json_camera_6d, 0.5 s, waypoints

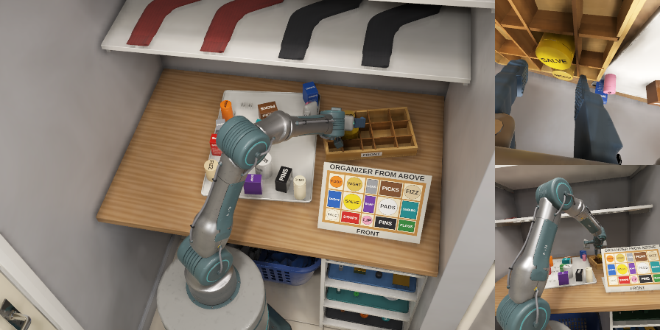R 306 -154 1895, 22 -12 97, -97 -12 20, 75. Base. Camera 1526, -9 -60 -79
{"arm": {"position": [0.306, -0.154, 1.895], "rotation": [-0.093, 0.985, 0.147, -0.972, -0.122, 0.202], "gripper": 0.075}, "base": [0.000, 0.000, 0.000]}

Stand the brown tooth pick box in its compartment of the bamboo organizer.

{"arm": {"position": [0.127, -0.207, 1.934], "rotation": [0.101, 0.994, 0.039, -0.994, 0.100, 0.036], "gripper": 0.075}, "base": [0.000, 0.000, 0.000]}
